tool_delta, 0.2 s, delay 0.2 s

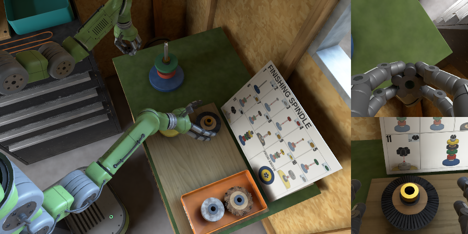R 127 1001 479, 82 50 27, 31 0 -95, 126, tips 18 -73 147, 18 72 147, -18 72 147, -18 -72 147. L -187 999 823, 0 100 0, -95 0 32, 10, tips 18 13 146, 18 -13 146, -18 -22 147, -18 23 146. Base. Camera 1073, 2 90 44, 100 -2 0

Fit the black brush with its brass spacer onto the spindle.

R488500536500500500500t500500500m500500500r500500500 L500500500500500500490t500489495i501513494m501530486r501474490 B500500500
